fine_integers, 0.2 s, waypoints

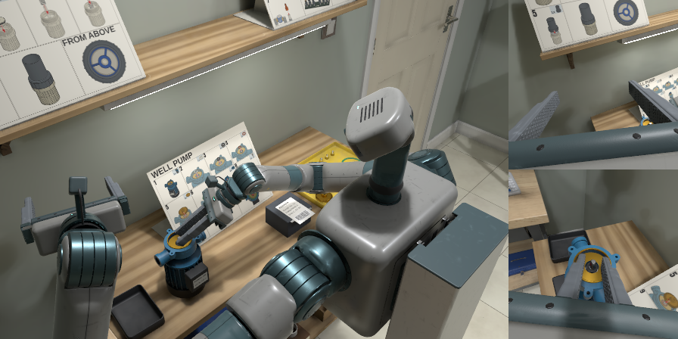R 530 200 1001, 37 68 -64, 88 -47 0, 30. L 411 480 1396, 92 -26 -28, -28 -96 -3, 128. Base. Camera -288 668 1939, 58 -54 -61, -68 -73 -1
52980,19990,100125,-21485,-12820,-10141,2964,41126,47985,139589,23775,-3690,17845,12800,0,0,0

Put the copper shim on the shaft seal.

53280,17497,102187,-21837,-12444,-10281,2964,41120,48007,139587,23773,-3700,17860,12800,-1,-8,2
